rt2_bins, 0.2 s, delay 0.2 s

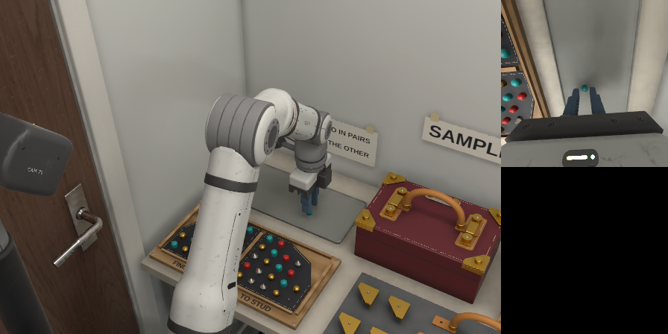R 598 55 836, 0 0 -100, 100 -4 0, 20. Camera -344 -394 1849, 64 41 -65, 50 -86 -5

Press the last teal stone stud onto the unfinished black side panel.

0 128 128 123 128 128 128 210
